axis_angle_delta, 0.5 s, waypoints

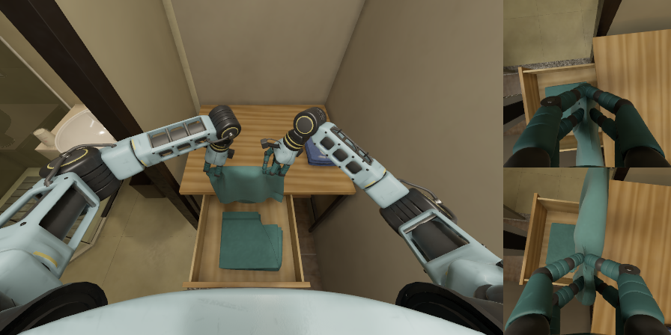R 479 -62 445, -5 40 -91, 99 13 0, 0, tips 19 -11 129, 19 4 127, -19 10 128, -19 -6 127. L 484 135 444, 4 30 -95, 99 -12 0, 0, tips 18 3 130, 19 -5 133, -19 -8 128, -19 9 129. Base. Head 0 55. Camera 127 0 962, 57 0 -82, 0 -100 0

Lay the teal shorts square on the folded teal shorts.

right position: 0.0 0.0 -1.7; rotation: 0.16 -0.23 -0.96 0.7; thumb: -0.1 2.7 -1.7; index: 0.0 -3.4 -2.8; middle: 0.0 -3.7 -3.0; ring: 0.0 3.4 -2.8
left position: 0.0 0.0 -1.8; rotation: 0.01 -0.08 -1.00 0.8; thumb: 0.0 -3.0 -2.3; index: 0.0 4.7 -4.5; middle: 0.0 3.6 -2.9; ring: 0.0 -3.8 -3.1
base: 0.0 0.0 0.0
